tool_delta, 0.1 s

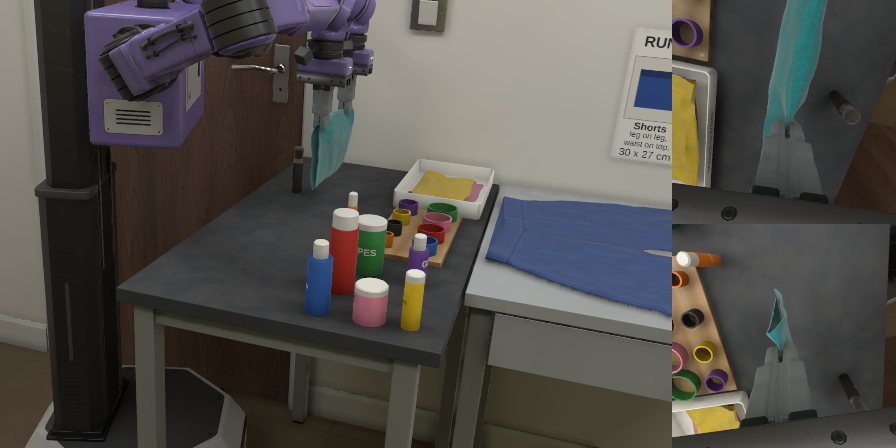R -8 308 1409, 0 100 -1, -96 0 28, 2. L 40 309 1576, 0 100 0, -96 0 27, 2. Base. Camera 517, 2 34 94, 100 -7 0

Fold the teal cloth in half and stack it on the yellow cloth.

R502500500500500500499 L501500500500500500498 B500500499
